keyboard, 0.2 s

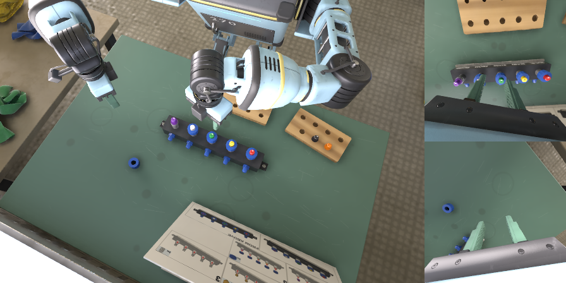R -296 647 393, 0 100 1, -48 -1 88, 46. L -15 651 320, 0 100 -1, 75 -1 -66, 41. Base. Camera 1628, -1 93 37, 100 1 0

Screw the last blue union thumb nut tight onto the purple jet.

R> d12 f7 s44 q7 L> d38 r5 q8
